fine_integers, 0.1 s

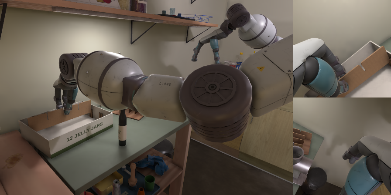R 698 -59 273, 0 0 -100, 100 0 0, 119, tips 21 -14 152, 30 130 154, 6 130 155. L 892 626 87, 14 6 -99, -99 -8 -15, 0, tips 22 -45 153, 30 -65 154, 6 -62 154. Base. Camera 160 853 408, 69 -64 -34, -66 -75 5
69751,-5926,27289,-22214,-22212,-11,11900,2126,-1354,15192,2995,12955,15362,573,13024,15453,89238,62585,8685,-22053,20264,-947,0,2173,-4548,15320,2984,-6545,15420,650,-6214,15382,0,0,0

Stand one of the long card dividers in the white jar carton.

69763,-5925,27264,-22212,-22210,-8,11900,2125,-1353,15192,2996,12954,15362,572,13023,15453,89238,62585,6785,-22056,20256,-940,0,2095,-5838,14907,2950,-6081,15219,600,-5899,15256,17,19,0
